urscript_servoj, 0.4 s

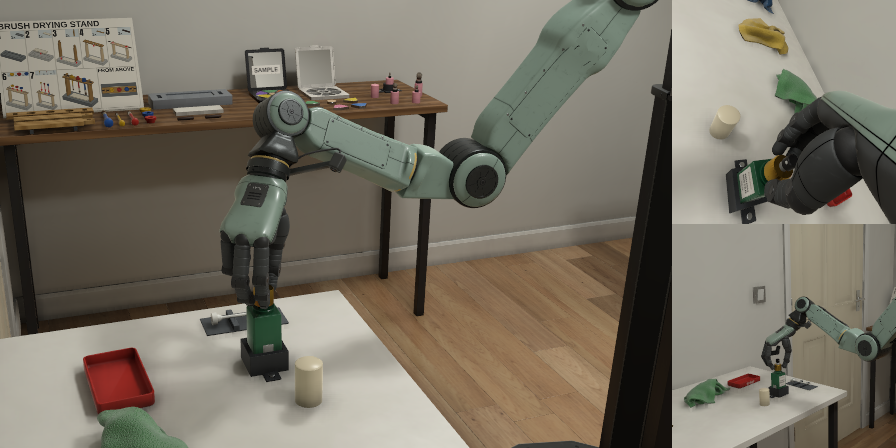R joints -10 32 84 29 -92 -47, 677 214 129, -1 0 -100, 43 90 0, 31, tips 19 31 149, 31 81 150, 8 81 150, -13 49 78. Torso joints 635. Camera 720 1358 685, -12 -92 -37, -99 12 2
servoj([-0.1676, 0.5564, 1.4632, 0.5139, -1.6091, -0.8252])
rq_move(186)
set_thumb([0.019, 0.031, 0.149])
set_index([0.031, 0.081, 0.150])
set_middle([0.008, 0.081, 0.150])
set_ring([-0.013, 0.049, 0.078])
set_torso([0.635])

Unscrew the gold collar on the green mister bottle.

servoj([-0.2681, 0.4337, 1.6697, 0.1473, -1.4730, -0.2060])
rq_move(187)
set_ring([-0.013, 0.049, 0.079])
